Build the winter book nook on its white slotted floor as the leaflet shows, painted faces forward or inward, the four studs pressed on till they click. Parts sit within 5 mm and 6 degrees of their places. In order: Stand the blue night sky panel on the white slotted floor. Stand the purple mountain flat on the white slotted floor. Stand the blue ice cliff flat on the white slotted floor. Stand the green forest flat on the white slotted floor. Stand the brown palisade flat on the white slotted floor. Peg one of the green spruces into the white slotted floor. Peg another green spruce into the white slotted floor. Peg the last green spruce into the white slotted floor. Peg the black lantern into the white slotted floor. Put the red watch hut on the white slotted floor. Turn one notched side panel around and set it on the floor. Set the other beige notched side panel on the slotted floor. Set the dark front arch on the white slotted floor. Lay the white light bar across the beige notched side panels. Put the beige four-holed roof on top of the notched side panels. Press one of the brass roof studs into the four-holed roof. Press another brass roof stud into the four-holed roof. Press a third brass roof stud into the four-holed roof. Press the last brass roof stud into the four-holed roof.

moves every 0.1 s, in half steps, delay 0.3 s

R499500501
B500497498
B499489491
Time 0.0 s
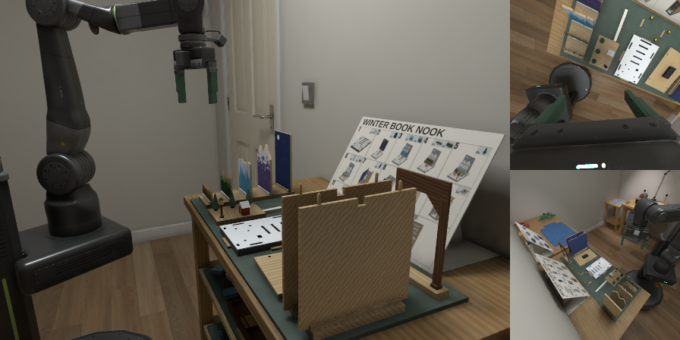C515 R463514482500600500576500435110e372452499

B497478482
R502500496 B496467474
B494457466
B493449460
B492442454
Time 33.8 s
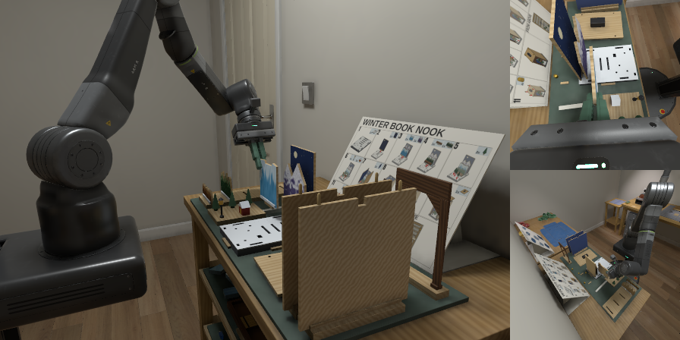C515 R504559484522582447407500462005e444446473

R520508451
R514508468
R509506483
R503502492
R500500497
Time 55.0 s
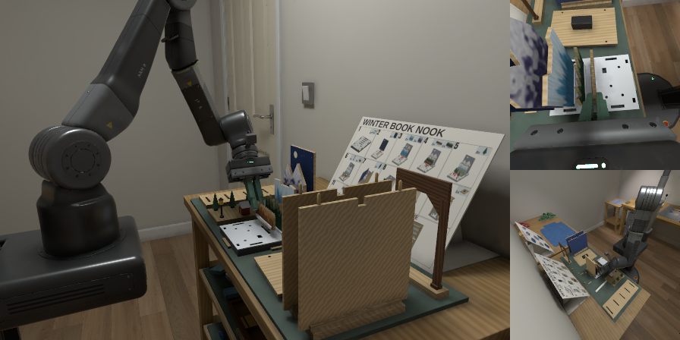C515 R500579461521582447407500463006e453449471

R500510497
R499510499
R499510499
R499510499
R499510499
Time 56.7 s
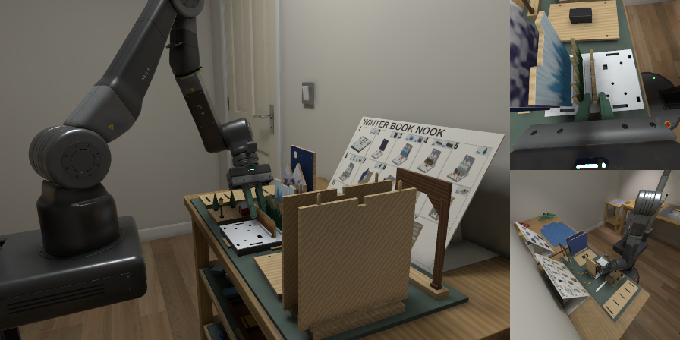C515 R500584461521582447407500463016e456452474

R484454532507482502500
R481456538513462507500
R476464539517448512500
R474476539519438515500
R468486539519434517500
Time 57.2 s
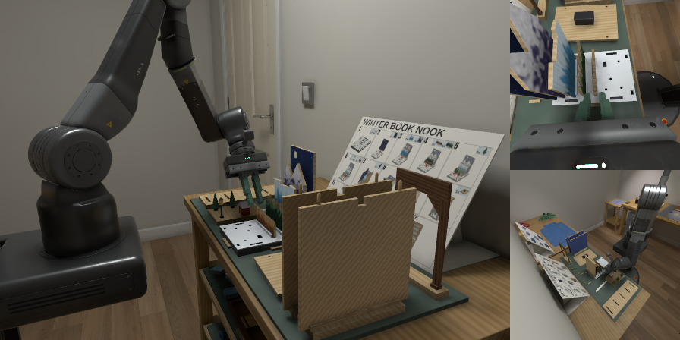C515 R498576466524583450409500458016e448447471

R461492537516434520517
R458496534514434523500
R457500533512434524500
R454504530508434526500
R453506528505434526500
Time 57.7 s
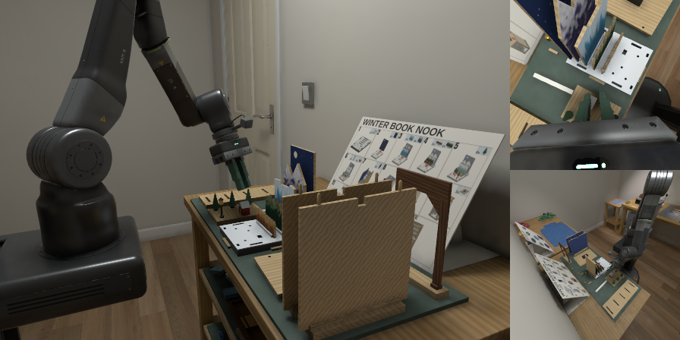C515 R490570477530593480446499416016e436437460

R454506527502436526500
R456506523499438525500
R460510519497448523500
R464512517497458517500
R474512513497472511500
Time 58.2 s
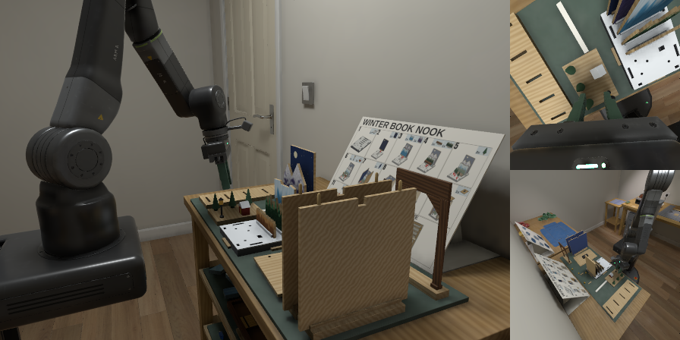C515 R478571486513599500505500400033e432434456

R484512507
R493508501499496501500
R496504498
hold
hold
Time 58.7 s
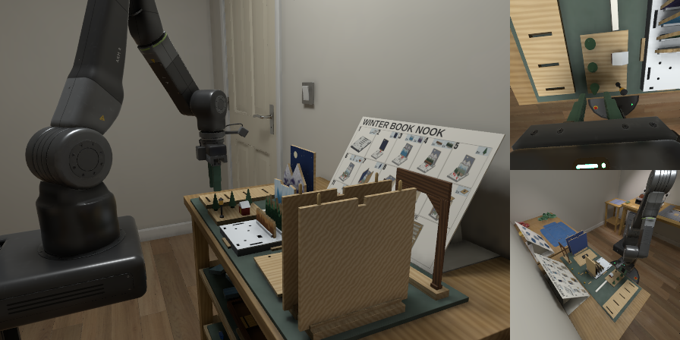C515 R470574490500600500537500407033e432436460

hold
R499508499
R499520499
R500536500
R501546499
R500548497
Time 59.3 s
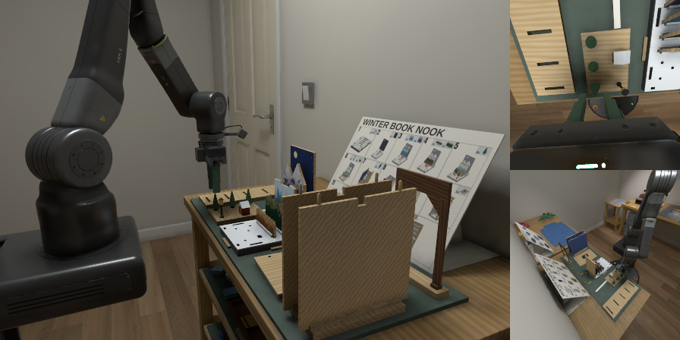C515 R469576490500600500538500407033e433437462

R500542497
R499530499
R499516499
R499506499
hold
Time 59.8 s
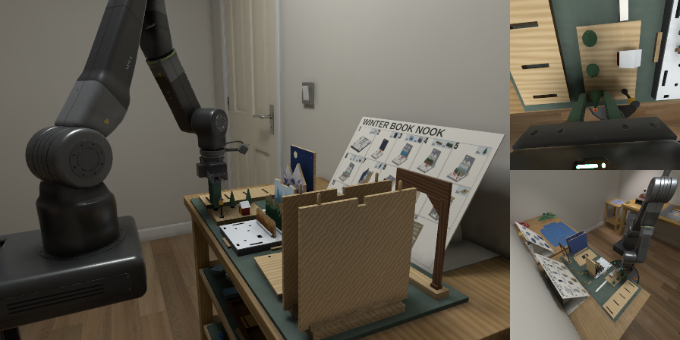C515 R469587490500600499538500407033e439443471

hold
R499498499501500501467
hold
hold
hold
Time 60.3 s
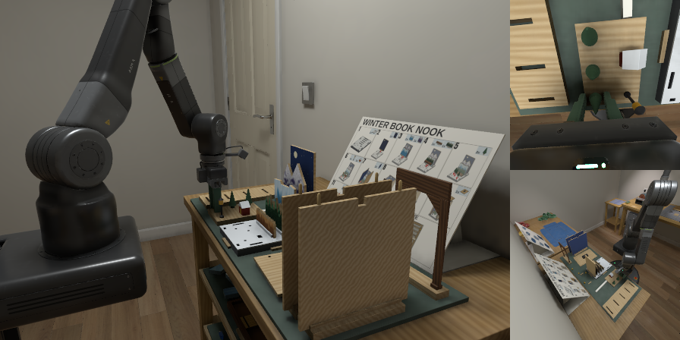C515 R469589490500600500538500407033e440445473

hold
R500500497
hold
hold
R500478497
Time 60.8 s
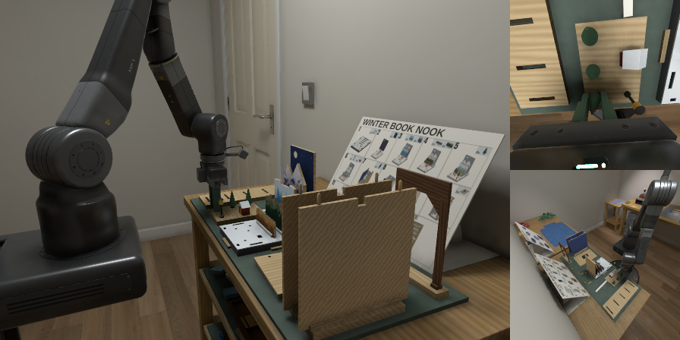C515 R469589490499600500538500407021e440444473

R500454497
R504434490
R512426483
R522432468
R534446451
R547468436
R557488427
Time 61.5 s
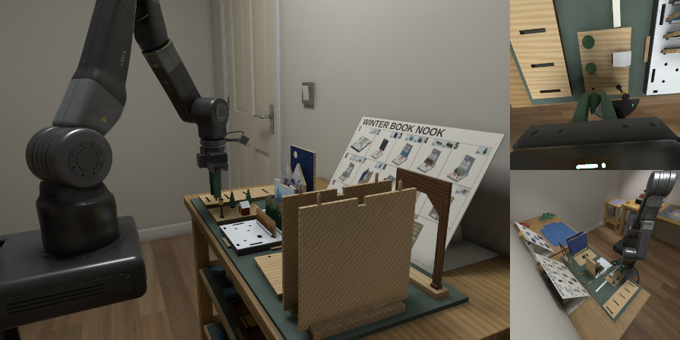C515 R471577488499600500537501407021e435437462

R561506422
R559520422
R551534429
R544542442
R531546460
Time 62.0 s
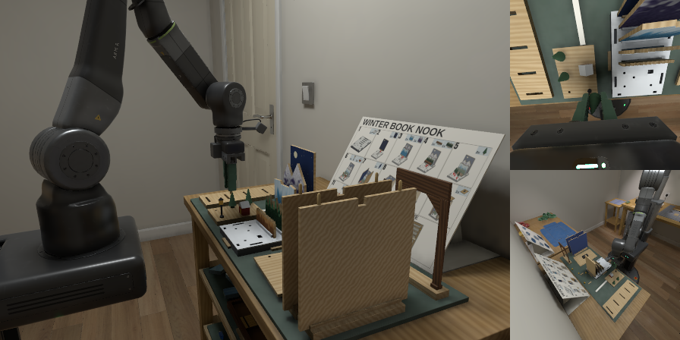C515 R484570472499600501538501407021e438434449

R518544475
R507532487
R502520496
R499510499
hold
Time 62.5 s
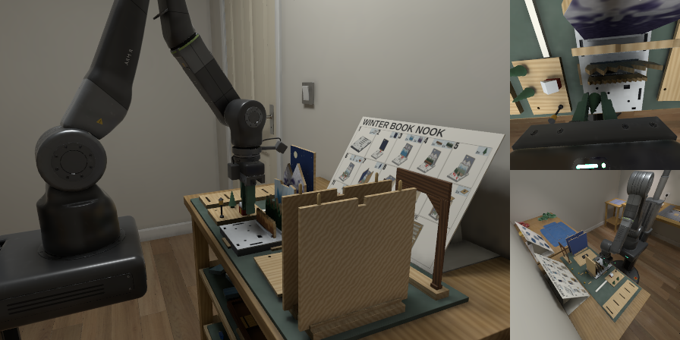C515 R494580458499600500538501407021e452440450

hold
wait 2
R499502499
R499506501
R499508501
R500510500
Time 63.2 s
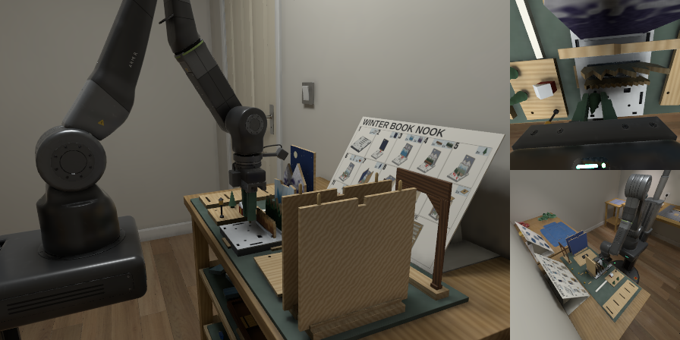C515 R494583458499600500538500407021e455441451

R499510499
R499510499
R499510499
R499512499
R499508499
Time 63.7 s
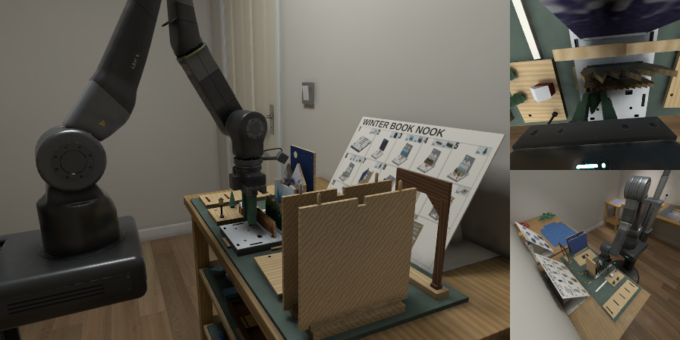C515 R495586458499600500538501407021e457443453

R499504499
hold
hold
R499500499500500500510
R499500499500500500506
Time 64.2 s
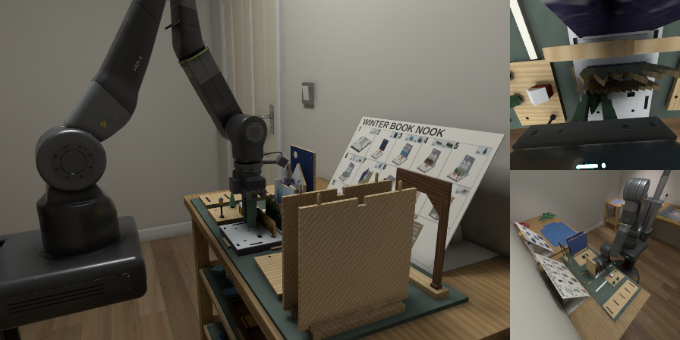C515 R494588458499600500538501407021e459444454

hold
hold
hold
R499492499
R499480499
R499458499
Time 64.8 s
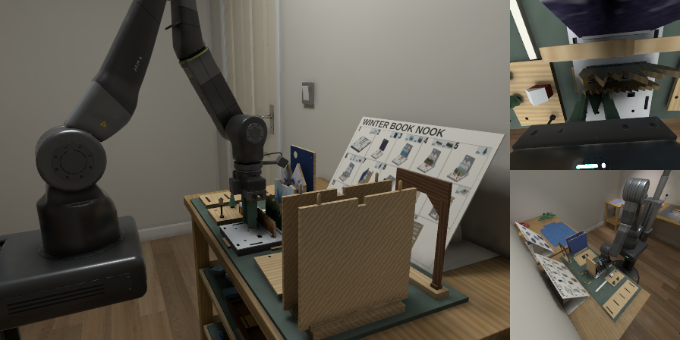C515 R494588458499600500537501407027e459444454

R500438500
R499422501
R497412503
R491422517500490500500
R485444536500478500500
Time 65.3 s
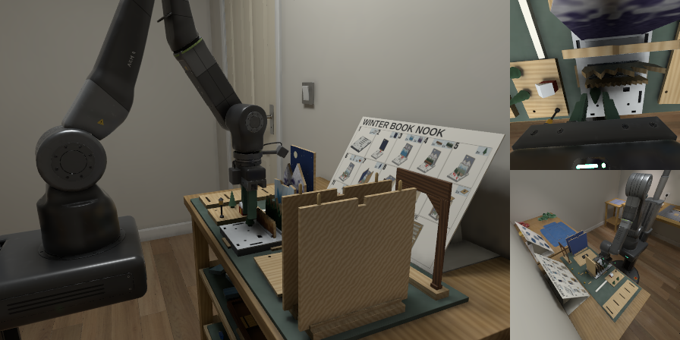C515 R495580458499600500538501407027e452439450

R477476560499462501500
R471504577500448500506
R469522587500440500500
R469526587500440500500
R470528581500456500500
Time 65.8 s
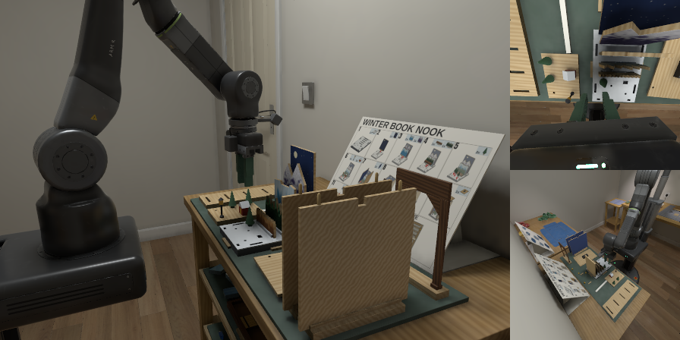C515 R492563465499600500552500415027e438433444

R471526571503476500500
R477524557503490500500
R483524543
R489520527
R494514514
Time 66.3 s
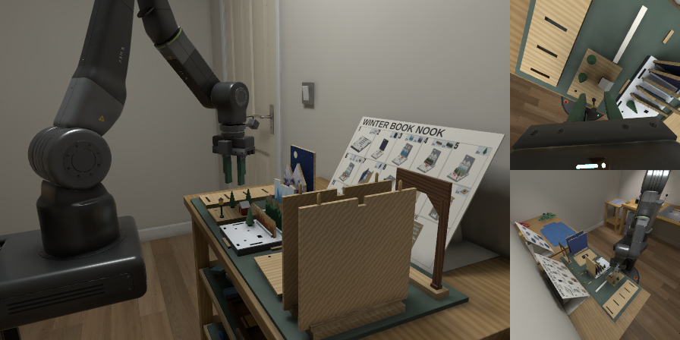C515 R484570488500600499583500444033e438437458

R497508503
hold
hold
hold
hold
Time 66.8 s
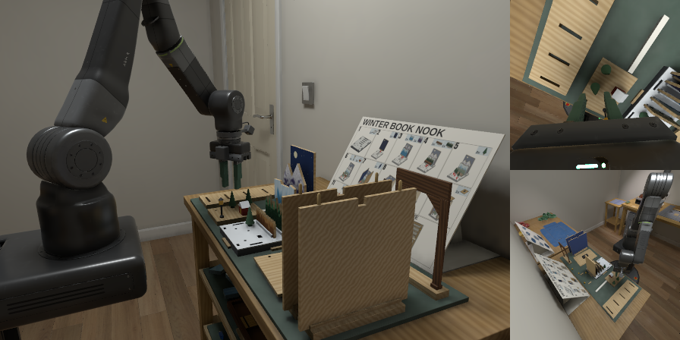C515 R481575495500600500584500445033e439440464

R499508499
R499520499
R500536500
R501546499
R500548497
R499542499
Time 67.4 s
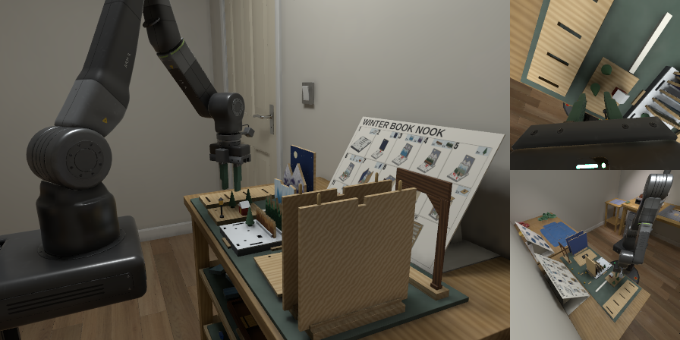C515 R481577494500600500584500445033e440441465

R499528499
R499516499
hold
R497502497
R497498497500500500467
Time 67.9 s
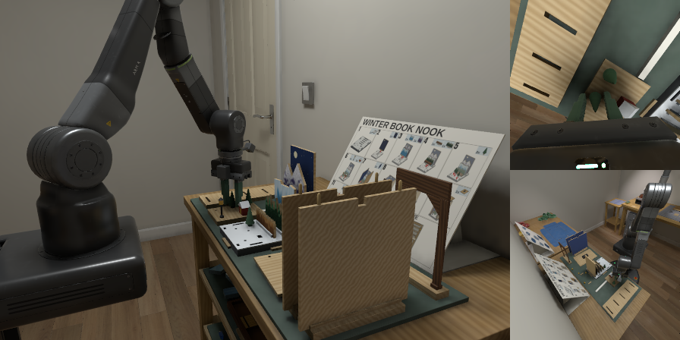C515 R481588495500600500584500445033e446447473

R500498497
hold
hold
hold
hold
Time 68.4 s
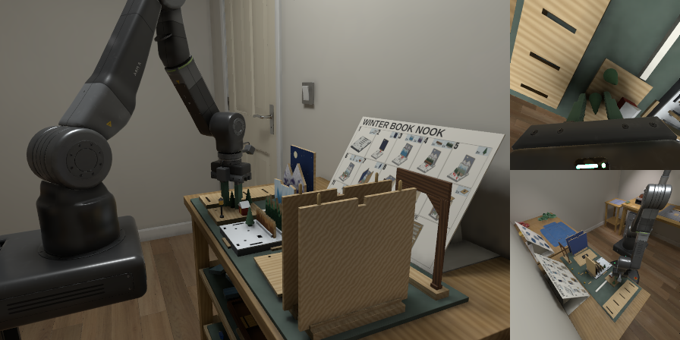C515 R481589495500600500584500445033e446447474

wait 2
R499478499
R499454496
R502434487
R505426473
R513436449
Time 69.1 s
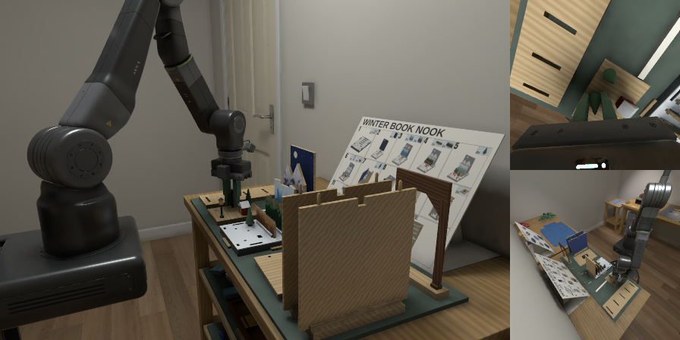C515 R481586495500600500584500445021e446446473

R519454427
R526470412
R525480404
R527486403
R525488404
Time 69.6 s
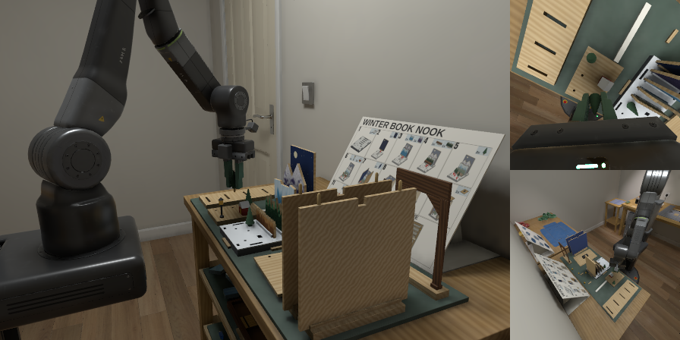C515 R485571482499600500584501445021e439437457

R525496410
R522508419
R517534440
R511556462
R505560485
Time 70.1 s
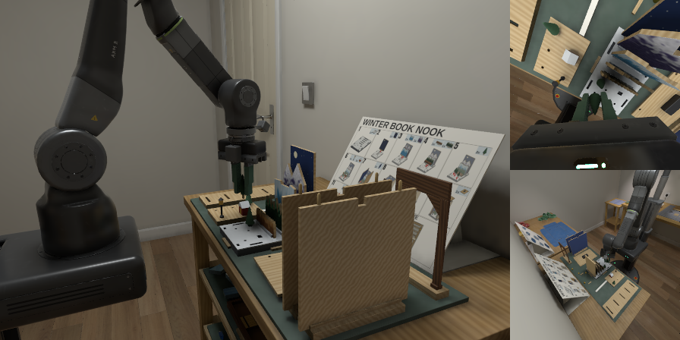C515 R492568457499600501584501445021e441433444

R500550494
R499534499
R500522500
hold
hold
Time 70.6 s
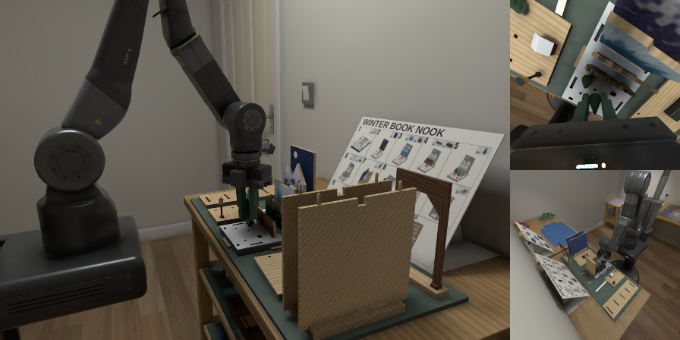C515 R494581450499600500584500445021e453439446

R497498500
hold
hold
hold
R499502499
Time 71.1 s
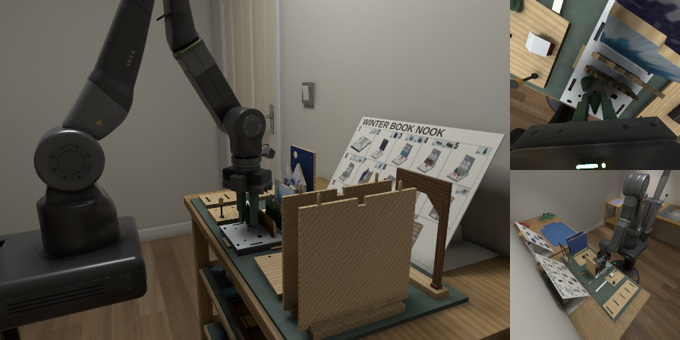C515 R494583450500600500584500445021e456440448

R499506499
R499510499
R499512499
R499510501
R499510501
R499510499
R499510499
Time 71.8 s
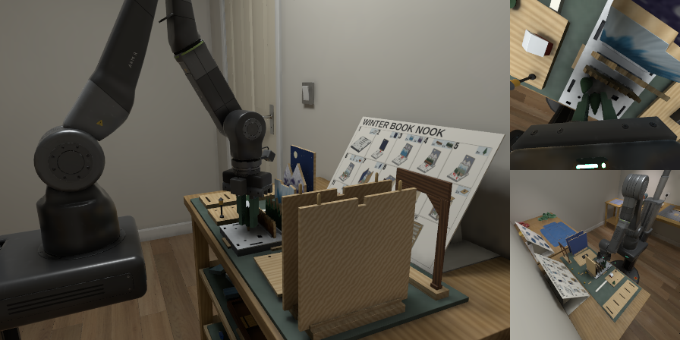C515 R494585450499600500584500445021e457442449

R499508499
hold
hold
R499500499500500500510
R499500499500500500506
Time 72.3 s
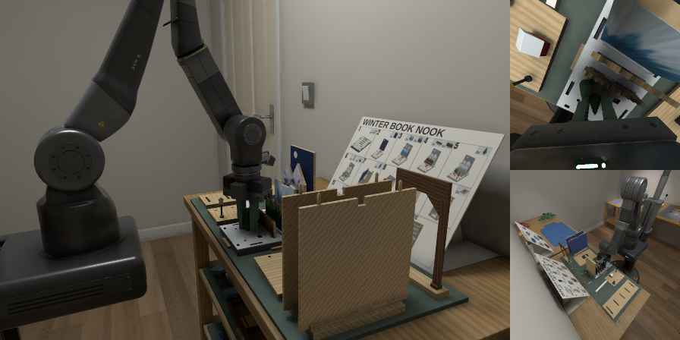C515 R494588450499600500584500445021e460443450

hold
hold
hold
R499490499
R499478499
R499458501
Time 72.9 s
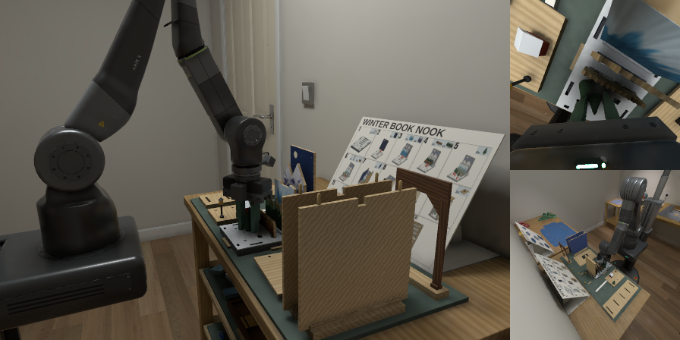C515 R494588450499600500584500445027e460444450

R499438501
R499418501500506500500
R498406504500516500500
R498420527500522500500
R497448555500526500500
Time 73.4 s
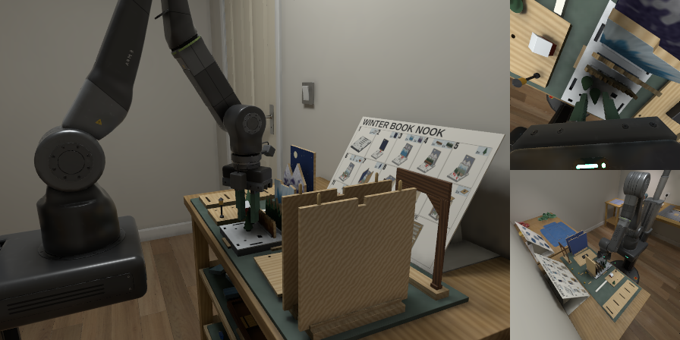C515 R494580450500600500584500445027e452439446

R498482582500530500500
R497508599500532500506
R497522605500534500500
R497526607501536501500
R497526605501534501500
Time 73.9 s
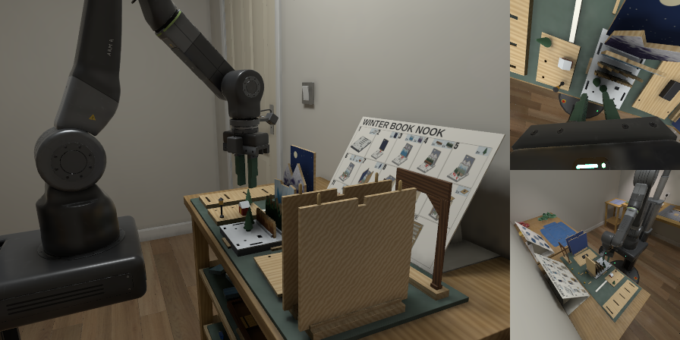C515 R494563461500600500570500429027e438433443

R497524599501532499500
R498524582501526499500
R498524562503516500500
R498522538503508500500
R498518518
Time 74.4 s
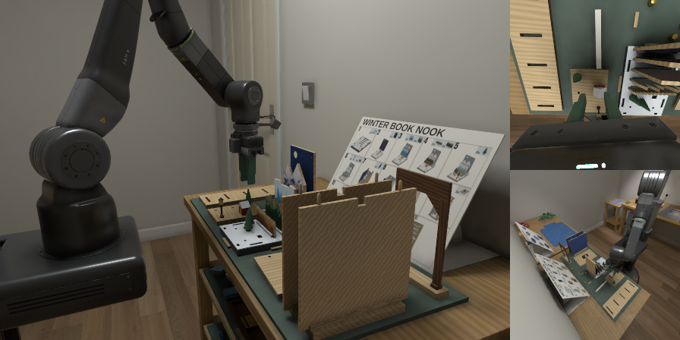C515 R493570489500600499545499411033e443439459

R500510506
hold
hold
hold
hold
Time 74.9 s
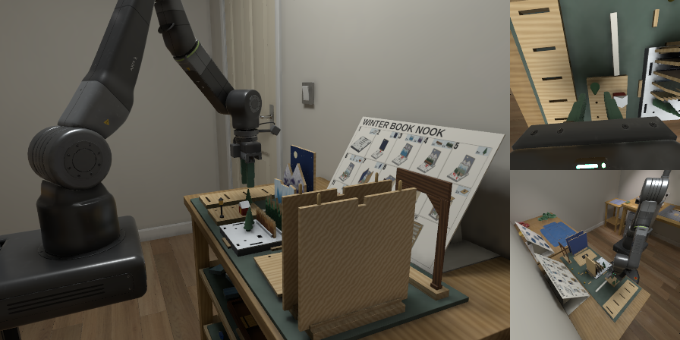C515 R493575499500600500537500407033e445443467

R499508499
R499520499
R499536499
R499546499
R499548499
R499542499
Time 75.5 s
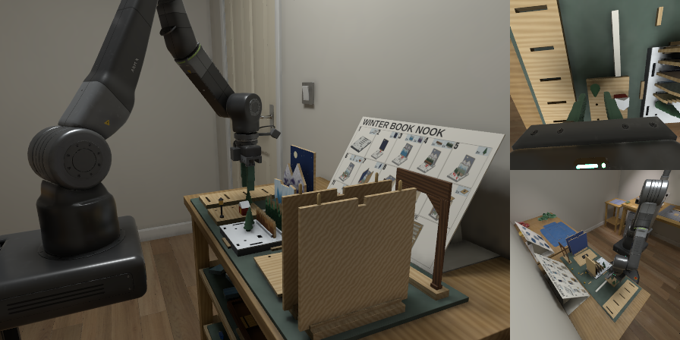C515 R493578499500600500538500407033e446444468

R499528499
R499516499
hold
hold
R500498497500500500467
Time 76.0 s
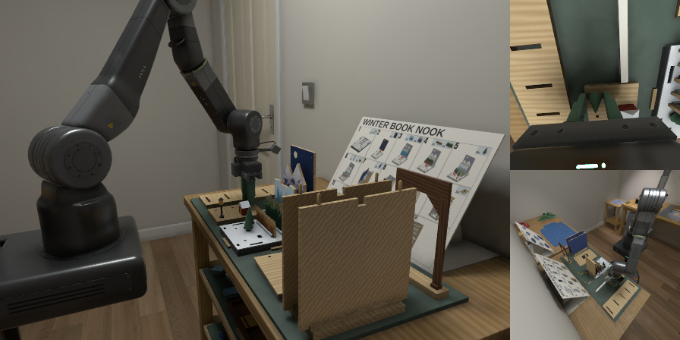C515 R493589499500600500538500407033e452450475

hold
hold
hold
hold
hold
hold
